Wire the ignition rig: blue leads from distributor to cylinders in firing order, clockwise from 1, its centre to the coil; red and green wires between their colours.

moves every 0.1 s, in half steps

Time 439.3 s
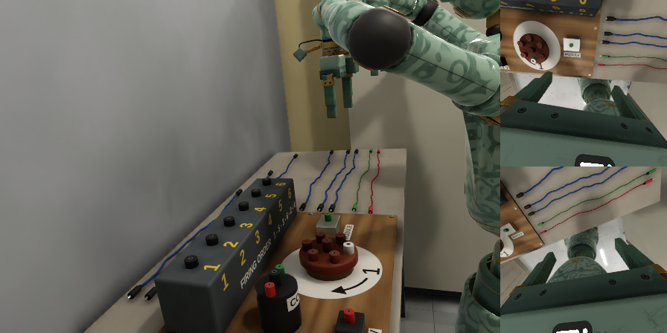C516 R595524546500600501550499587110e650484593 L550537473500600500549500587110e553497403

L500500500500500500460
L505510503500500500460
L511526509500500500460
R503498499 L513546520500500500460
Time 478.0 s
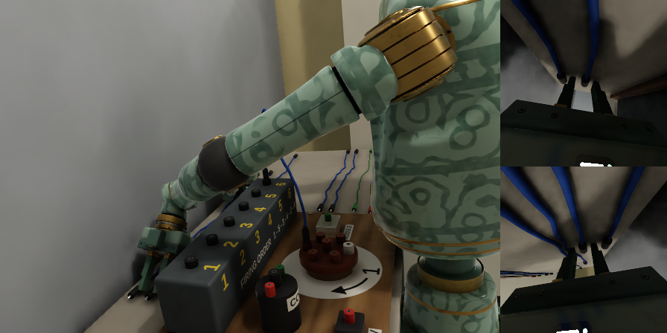C516 R485609554518571568403500526027e541541516 L433609420469570436590499456030e487539402

R500508500500500500500
L502504501502500501500
L502504501500500500497
hold
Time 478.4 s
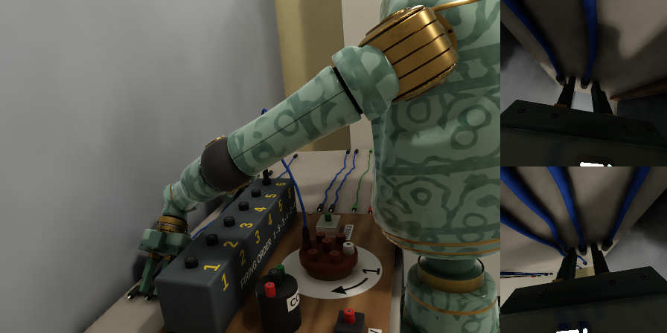C516 R485610554519570569403500526027e541540514 L433609420468570436589500455029e487539402

hold
hold
hold
R501504498497500501473 L500502500503500499472
R501502498
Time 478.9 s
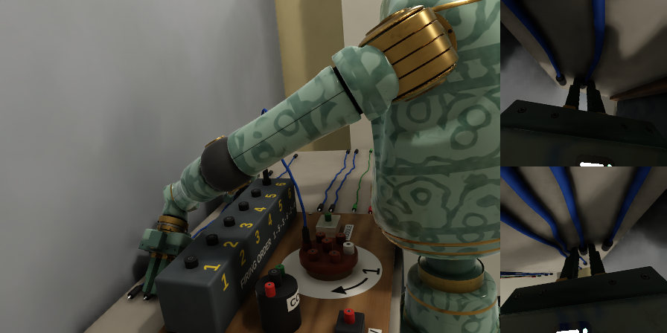C516 R485610554519571568403500526014e541541515 L433609420468570436589500455014e487539402

R500502500500500500500
R500502500 L500500500
R498494499 L500492500
R499482497499500502500 L501480503
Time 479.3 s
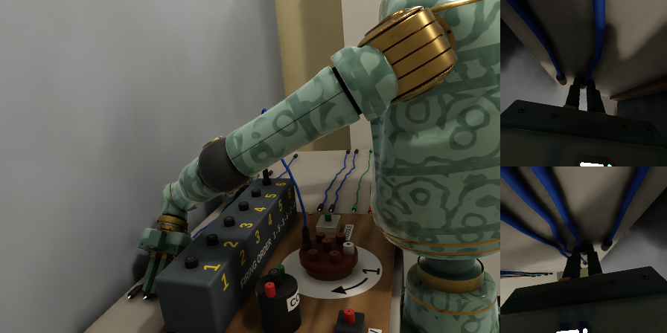C516 R485609554519570569403500526013e541541515 L433609420468570437589500455013e487539401

R501466491494502506500 L505466508505500496500
R503458485487504509500 L509458513510502492500
R507456478481508511500 L509456513518504488500
R511456472474510514500e533486564 L510456511523504484500
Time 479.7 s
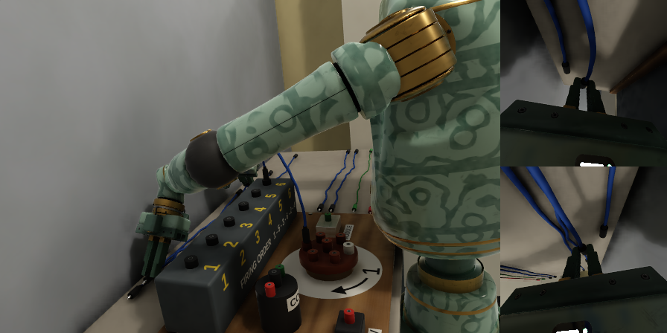C516 R485600550515579559405496530013e546539527 L435600423472579445588499453013e483534395

R516454468472510518500e537486564 L512456510525504480500
R521454464472510518500 L514454511526504479500
R528454461470510517500 L517454511527504480500
R530454457470510517500 L518454509526506481500
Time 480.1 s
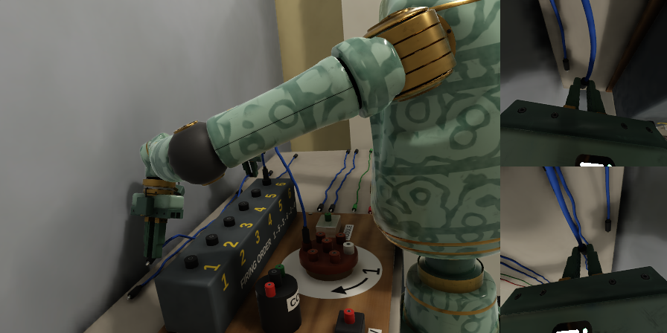C516 R490590542507591540408490538013e555537541 L438590426483591463586496449013e480528384

R530454453470510517500 L521454509526506481500
R534454448470510517500 L521452509525506480500
R534454443468512517500 L523452508525506480500
R536454440468512517500 L526454507527504480500
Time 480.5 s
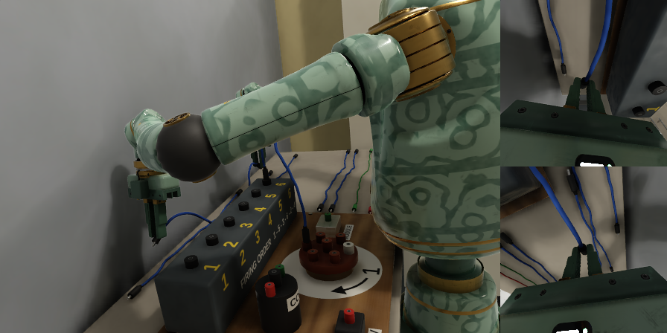C516 R497580531496598519413488548013e565535550 L443579428495598482583494444013e479524375

R538454437470510517500 L530454505527504480500
R541452433470510517500 L532454506526506479500
R541452429469510518500 L533454507525506480500
R542454427470508517500 L534454506525504480500
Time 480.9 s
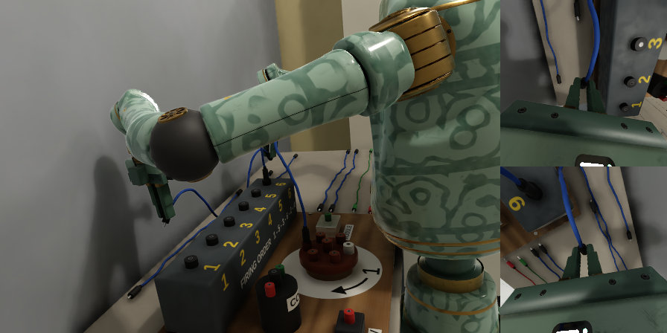C516 R506570517483598498419487557013e574533557 L450569429510600502579494440013e479521366

R539458432471508515500 L534458503524504482500
R533464438475508513500 L529466502521504485500
R524474451482506510500 L524474504515504488500
R517480466487504506500 L518482502510502492500
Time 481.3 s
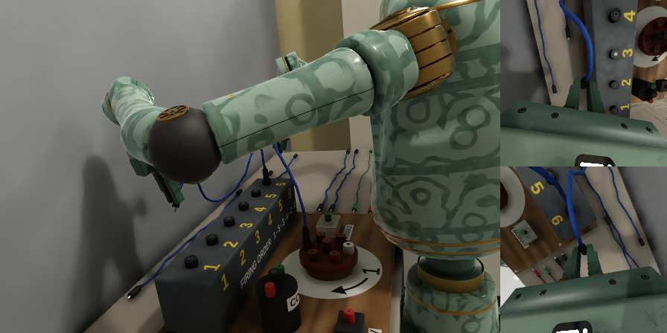C516 R512563506474595485423489562013e580532559 L455563430519597514577494437013e481519360

R509490482 L509490501505500496500
R504496493497500501500
L500500500
R500500500
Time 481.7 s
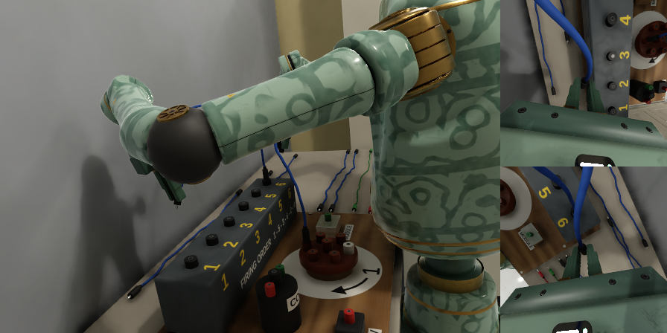C516 R513562504473595482423490563013e580532560 L456562430521596517577494437013e481519359

hold
hold
hold
hold
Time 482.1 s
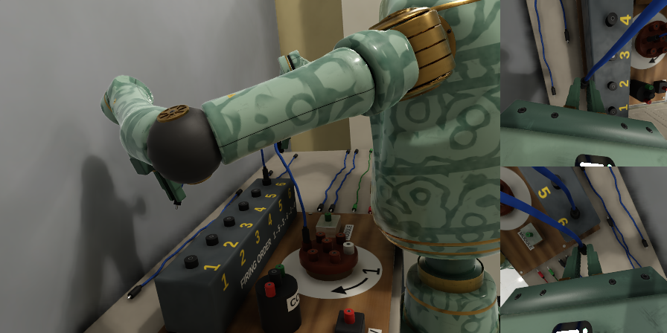C516 R513562504473595482423490563013e580532559 L456562430521596516577494437013e481519359

hold
hold
hold
hold
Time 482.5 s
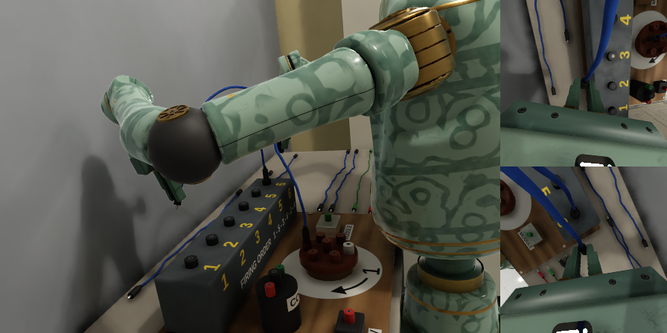C516 R513562504473595482423490563013e580532559 L456562430521596516577494437013e481519359

hold
hold
hold
hold
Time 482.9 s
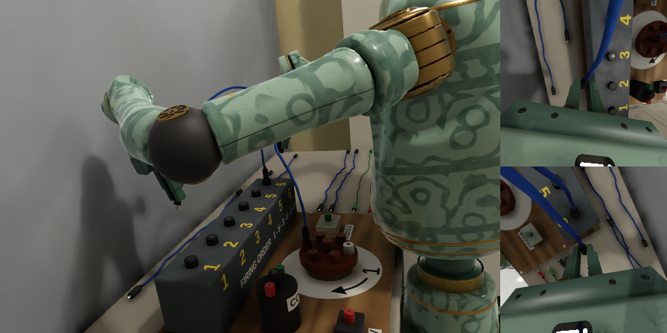C516 R513562504473595482423490563013e580532559 L456562430521596516577494437013e481519359

hold
hold
hold
hold
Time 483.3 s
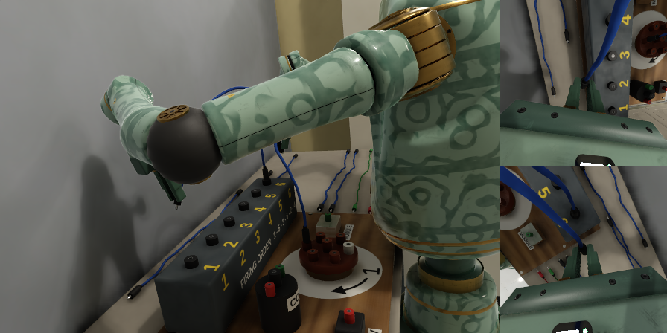C516 R513562504473595482423490563013e580532559 L456562430521596516577494437013e481519359

B497503499
B490509497
B482517495
B475523493
